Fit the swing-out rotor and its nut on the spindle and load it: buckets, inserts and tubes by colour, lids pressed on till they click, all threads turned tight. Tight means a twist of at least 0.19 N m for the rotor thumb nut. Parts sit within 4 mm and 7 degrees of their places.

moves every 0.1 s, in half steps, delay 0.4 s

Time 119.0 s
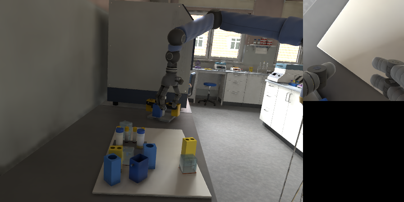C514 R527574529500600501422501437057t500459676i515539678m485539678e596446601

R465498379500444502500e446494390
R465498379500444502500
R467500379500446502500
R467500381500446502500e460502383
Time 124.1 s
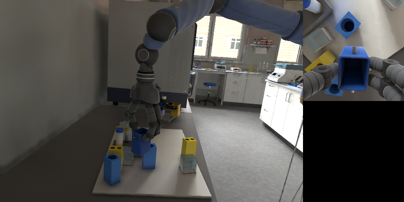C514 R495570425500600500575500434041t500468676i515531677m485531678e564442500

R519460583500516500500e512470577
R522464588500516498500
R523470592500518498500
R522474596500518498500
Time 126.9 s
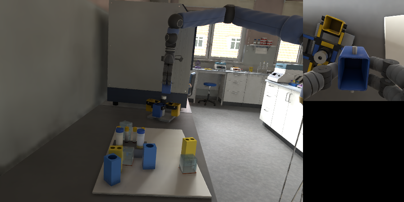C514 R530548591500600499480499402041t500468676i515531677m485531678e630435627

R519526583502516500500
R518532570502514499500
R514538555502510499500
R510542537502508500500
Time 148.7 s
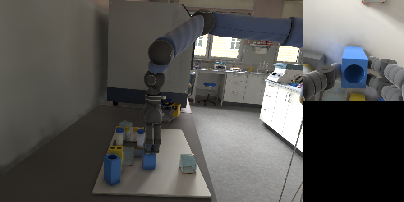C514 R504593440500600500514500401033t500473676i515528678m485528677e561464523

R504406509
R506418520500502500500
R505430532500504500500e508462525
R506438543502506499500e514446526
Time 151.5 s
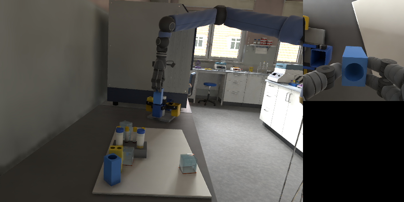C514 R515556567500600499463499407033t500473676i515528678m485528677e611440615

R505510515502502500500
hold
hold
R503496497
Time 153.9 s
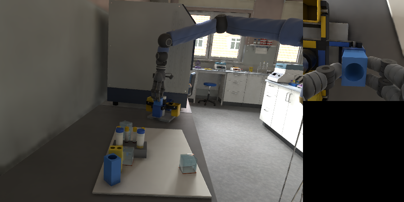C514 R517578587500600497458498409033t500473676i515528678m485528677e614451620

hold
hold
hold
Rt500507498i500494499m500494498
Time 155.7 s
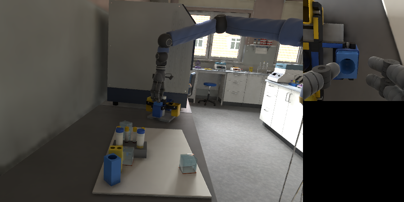C514 R516575582499600497457497410043t500466676i515532678m485532678e614450619

R472496376500508500500e436502433
R472494376500508500500e435506429
R472496376500508500500e436508425
R471498374500508500500e439508421
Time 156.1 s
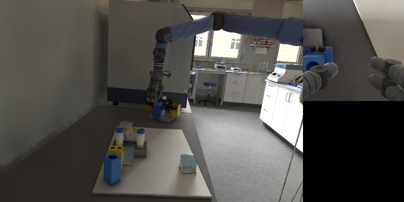C514 R511571563500600498452498412050t500463676i515535678m485536678e605447611

R468496375500508502500e438512415
R469496373500508502500e441512412
R470498376500508500500e444514408
R472496376500508500500e447514405
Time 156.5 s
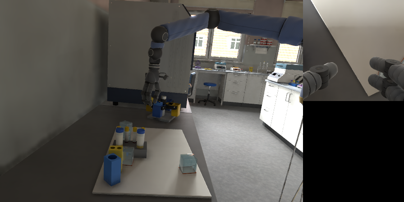C514 R504571537500600499447499415050t500463676i515535678m485536678e592447596

R470496376500508502500e450518402
R470498376500508502500e453516396
R470498376500508502500e456518391
R471496374500508502500e460520385
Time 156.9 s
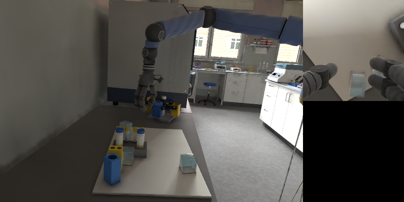C514 R496571506500600499441499419050t500463676i515535678m485536678e576449572

R472500376500508500500e464526382
R470500376500508500500e469524373
R470500376500508502500e474524368
R471502374500508502500e481526364
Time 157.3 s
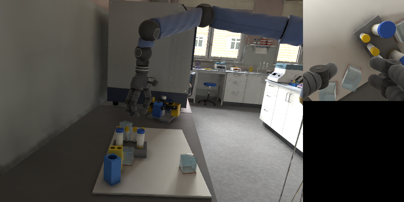C514 R490571483500600499437499422050t500463676i515535678m485536678e569450555

R471506374501508502500
R470506378501508502500
R472510384500506502500
R476512395500506502500
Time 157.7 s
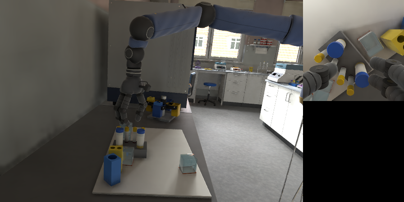C514 R483572456501600500432500427050t500463676i515535678m485536678e563454528

R479514409501506502500
R483520424501506502500e532552351
R487522441e532544374
R493522461e531542407
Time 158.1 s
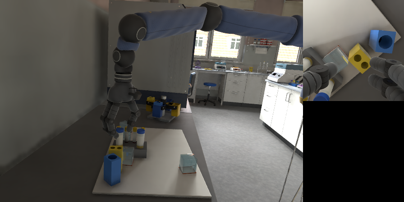C514 R475575428501600500428500431050t500463676i515535678m485536678e562463490

R498514481e520534443
R503506495e511524472
Re506516485
R505500503
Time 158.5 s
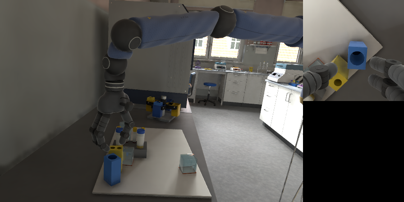C514 R471580415501600500426501433050t500463676i515535678m485536678e568471466

hold
hold
R510502502
R514520503500502500500
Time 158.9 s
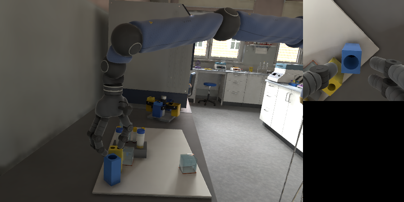C514 R471581414500600500426500433050t500463676i515535678m485536678e569472463

R517538506
R515548506
R509544504t500504500i500496500m500496500
R506528501t500512500i500488500m500489500
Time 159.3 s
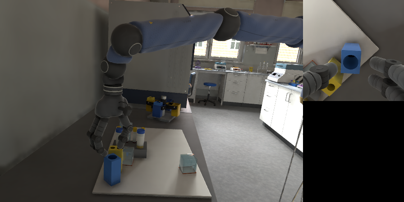C514 R471583414500600500426500433050t500463676i515535678m485536678e569473464

R506508499i500488500m500489500
R508498500t500507500i500494500m500493500
R508498502t500502499i500499499m500499500
Rt500508497i500495498m500496498
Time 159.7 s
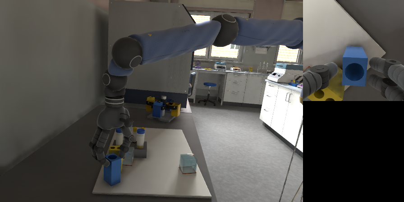C514 R472592414500600500425500433046t500465676i515533678m485534678e569478465

Rt500513495i500490497m500491497
Ri500490497
R508498502t500514495i500488496m500489497
R508494502t500514496
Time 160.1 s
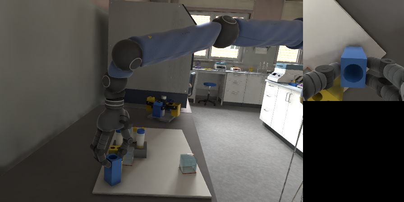C514 R472593414500600500425500433035t500471677i515528678m485528678e569479464

R508474502
R508448502i500488497
R507424504
R511414507
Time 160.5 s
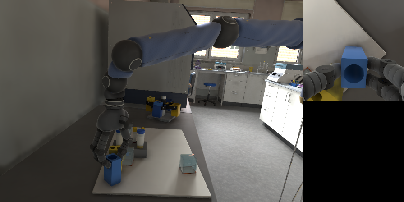C514 R472593414500600500425500433033t500472676i515527678m485528678e569479464

R510416511e494446517
R513428515e493454521
R514438526e493462531
R513440532500498500500e493460539
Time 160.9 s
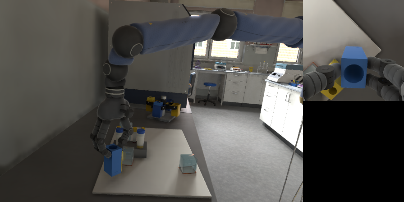C514 R472581414500600500425500433033t500472676i515527678m485528678e568472467

R520452544500496498500e493462554
R520446554
R523450565500498498500
R526456572500496498500e500454578
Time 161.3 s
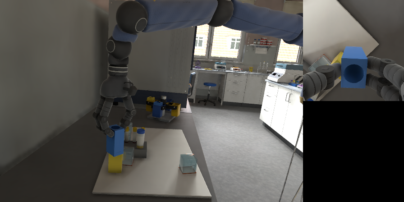C514 R474565419499600500426499433033t500472676i515527678m485528678e565455480

R528460581e506448588
R532460590500496498500e508454595
R534466599500494498500e511462601
R533470603500494498500e513470600
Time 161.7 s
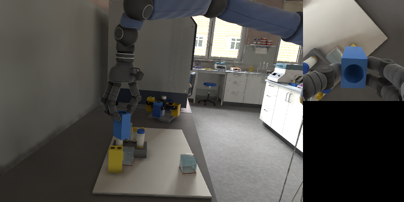C514 R478556430499600500427500431033t500472676i515527678m485528678e564447494

R534474605500494498500e516478603
R536476607500494498500e520482604
R537482612500494498500e525482601
R538482614500494498500e529486602
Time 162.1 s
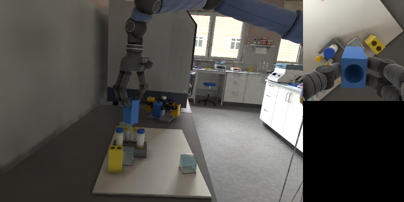C514 R485548453499600500430499428033t500472676i515527678m485528678e566433523

R540484617500494498500e533488601
R540486617500494498500e538488598
R539490618500494498500e541492596
R537492618e544496593
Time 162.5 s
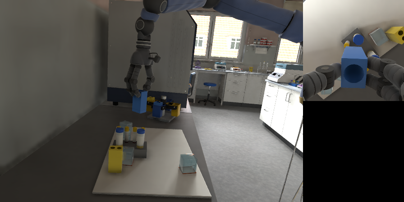C514 R491545475499600500433499426033t500472676i515527678m485528678e571428542

R538492616502494499500e546498589
R540494617502494499500e547502585
R540494617500494500500e552502584
R540496617500494500500e555504581
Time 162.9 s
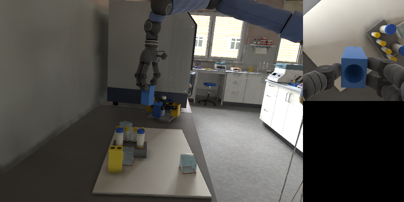C514 R500543504499600499437499423033t500472676i515527678m485528678e583424571

R538496616502494499500e556506577
R538496616502494499500e554520577
R537496618502494499500
R537498618500494500500
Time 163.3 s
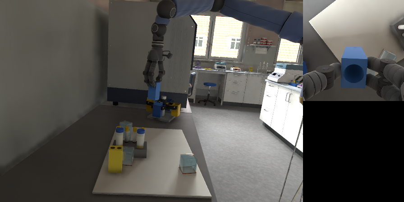C514 R508542526499600499440499420033t500472676i515527678m485528678e592424586

R540498617500494500500
R540498617502494500500e558514557
R538498616502494499500e558512551
R538502616502494499500e554518548
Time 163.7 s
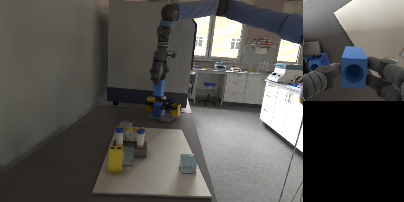C514 R515542553500600500444499417033t500472676i515527678m485528678e605426604

R538506616502494500500e556522548
R538508616502494500500e557524547
R537512612502494500500e550526539
R536516607e545526534
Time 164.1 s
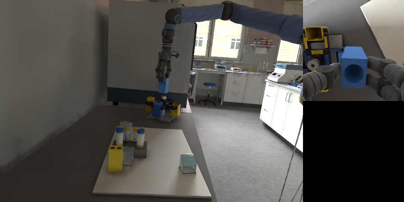C514 R525543582500600499448499414033t500472676i515527678m485528678e623431621

R532518596502496500500
R529522585502496499500
R525526574502496499500
R520528560502496500500
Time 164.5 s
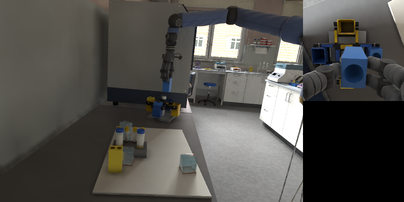C514 R532547607499600499452499412033t500472676i515527678m485528678e637436631

R517534547
R514538536
R511538523e502536509
R506532510500498500500e497536505
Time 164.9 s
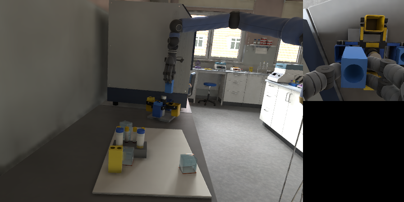C514 R537552622500600499454500411033t500472676i515527678m485528678e642440635

R504518501e497526503
hold
hold
hold
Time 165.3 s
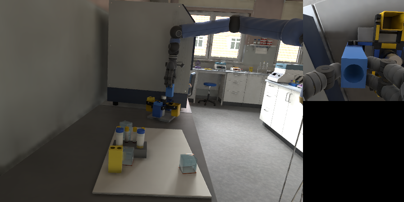C514 R540562630500600500456500410033t500472676i515527678m485528678e645448638

hold
R499498498
R495502497501502502500
R493504496
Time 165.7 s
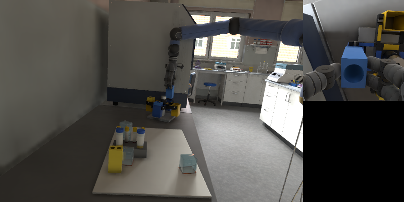C514 R540563630500600500456500410033t500472676i515527678m485528678e645449638

R497504497
R499504498
R500506498
R502508499
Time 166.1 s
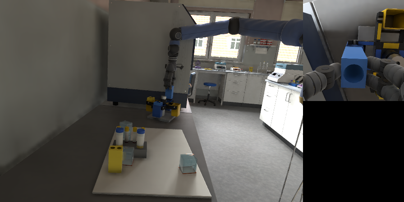C514 R538564630499600500455500411033t500472676i515527678m485528678e644449638

R503506497
R503502497
hold
hold
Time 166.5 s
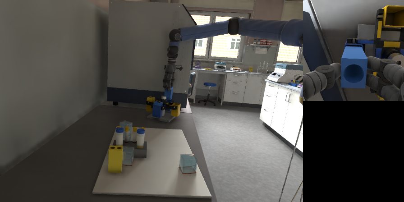C514 R538566630499600500455500411033t500472676i515527678m485528678e643450638

hold
R503518497498500500500
R503540497
R502558499e486538499
R502560499
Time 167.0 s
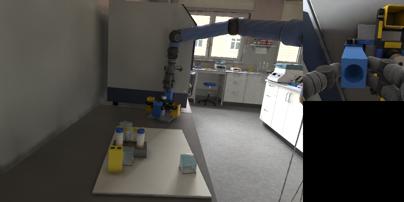C514 R538567630499600500455500411033t500472676i515527678m485528678e643450638

R502550499
R503532497
R503512497
hold
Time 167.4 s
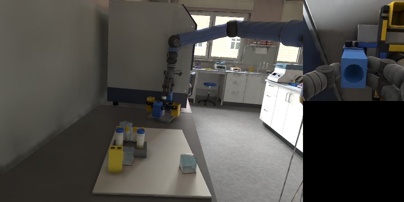C514 R538579630500600499455499411033t500472676i515527678m485528678e641456637

hold
hold
R502496499500502500500t500510497i500491497m500491497
R503494497t500503499i500497499m500497499
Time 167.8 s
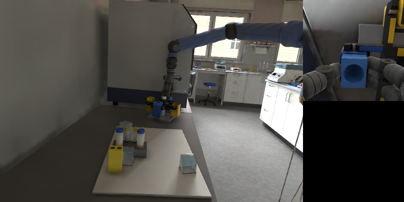C514 R538583630499600499455499411033t500472676i515527678m485528678e640458637

R503494497500500500500t500499500i500501500m500501500
Rt500498500i500502500m500502500
Rt500497500i500503500m500503500
Ri500503500m500503500
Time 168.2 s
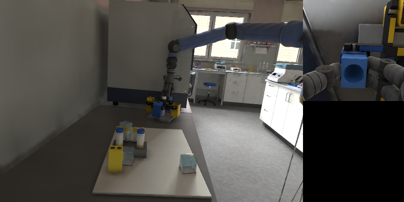C514 R538583630499600499454499411034t500472676i515527678m485528678e640458637

Rt500498500m500502500
R502492499t500498500i500502500
R501474496
R500452492
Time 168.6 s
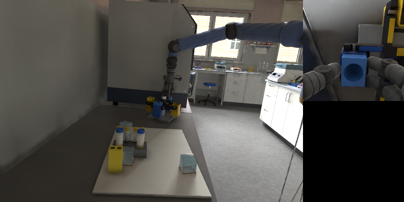C514 R538583629499600499455499411039t500469676i515530678m485530678e640458637

R497438479500498500500
R494436466m500501500e488476491
R486450447500496500500e473474483
R481466434t500497500i500503500m500503500
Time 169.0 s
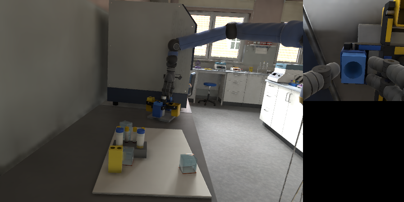C514 R537580629499600499455499411043t500467676i515532678m485532678e641457638

R474484411500494498500m500503500
R468492394500492498500
R463496382500490500500e432488459
R463498380500492500500e434488457
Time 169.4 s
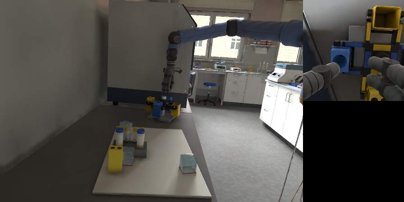C514 R535569621499600499457499410044t500466676i515532678m485533678e640453637

R465496379500492500500e431490453
R466496377500492500500e428494448
R463496378498492500500e429494444
R463496378498490500500e428496440
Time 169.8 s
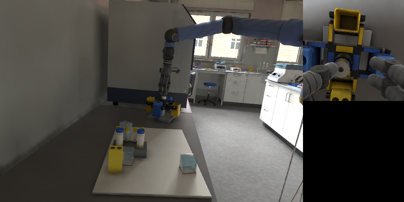C514 R527568598500600500462500408049t500464677i515535678m485535678e629450630

R463498378500490502500e427500435
R462496378500492502500e428500431
R465496381500492500500e431500428
R465496379498490500500e432502424
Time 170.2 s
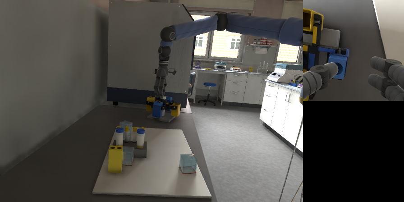C514 R518568569500600500469500405049t500463677i515535678m485535678e610446615

R463496378498490501500e435500421
R463496378500492502500
R463496378500492500500
R463498378500492500500
